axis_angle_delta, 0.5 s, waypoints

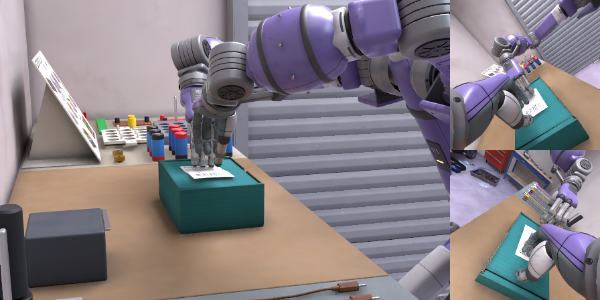R 513 -63 912, 3 -2 -100, 3 100 -2, 38, tips 15 19 124, 21 74 125, 4 71 125, -13 75 122. L 524 77 952, 2 -29 -96, 0 96 -29, 24, tips 15 -27 124, 21 -67 125, 4 -66 125, -13 -66 122. Base. Camera 766 1183 1197, -22 -95 -21, -97 23 -1

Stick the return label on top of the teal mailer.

right position: 0.0 3.7 -0.2; rotation: -0.95 0.26 -0.16 1.2; gripper: 4.0; thumb: 0.0 0.0 0.0; index: 0.0 0.1 0.0; middle: 0.0 0.3 0.1; ring: 0.0 0.0 0.0
left position: -1.2 6.3 1.5; rotation: -0.50 0.08 0.86 5.4; gripper: 5.0; thumb: 0.0 1.3 0.0; index: 0.0 -1.3 0.0; middle: 0.0 -1.3 0.0; ring: 0.0 -1.3 0.0
base: 0.0 0.0 0.0
